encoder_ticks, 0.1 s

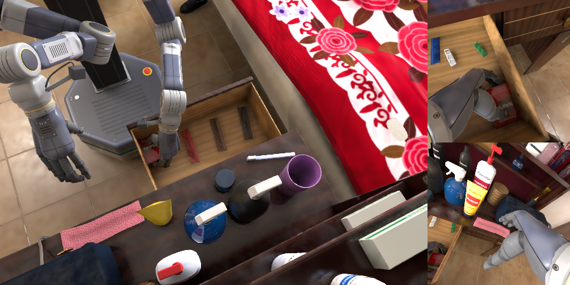R joints -55 69 49 106 -52 -98 -13, 519 -99 351, 8 13 -99, 98 -18 6, 96, tips 15 -12 123, 21 106 124, 4 106 125, -13 107 122, -28 104 102. L joints 27 19 -45 86 28 -73 32, 474 51 32, -29 -47 -83, -94 0 33, 60, tips 14 -10 124, 24 -84 125, 6 -85 126, -9 -40 66, -21 -39 59. Torso joints 444. Camera 842 53 1079, -28 18 -94, 42 90 5
1422,2829,2601,3252,1453,936,1898,96,15,-12,123,21,106,124,4,106,125,-13,107,122,-28,104,102,2351,2263,1535,3027,2367,1216,2408,60,14,-10,124,24,-84,125,6,-85,126,-9,-40,66,-21,-39,59,444

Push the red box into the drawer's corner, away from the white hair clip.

1422,2828,2601,3253,1453,936,1898,96,15,-12,123,21,106,124,4,106,125,-13,107,122,-28,104,102,2278,2249,1635,3026,2346,1196,2383,58,15,-10,124,24,-84,125,6,-80,125,-9,-40,66,-21,-39,60,444
